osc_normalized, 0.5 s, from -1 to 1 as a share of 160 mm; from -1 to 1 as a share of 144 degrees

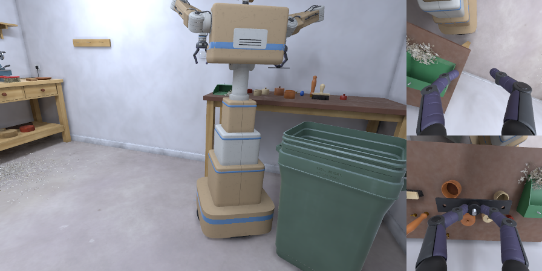R 273 -381 1104, 0 0 -100, 44 90 0, 19, tips 0 -18 145, 0 17 146. L 362 198 1113, 0 1 -100, 1 100 1, 60, tips 0 39 146, 0 -38 147. Base. Camera -1381 439 1116, 94 -14 -32, -14 -99 2

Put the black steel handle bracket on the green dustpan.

[0.001, 0.001, 0.000, 0.000, 0.000, 0.000, 0.93, 0.000, 0.000, 0.000, 0.000, 0.000, 0.000, 0.001, 0.001, 0.000, 0.000, 0.000, 0.000, 0.04, 0.000, 0.000, 0.000, 0.000, 0.000, 0.000, 0.210, -0.166, 0.100]
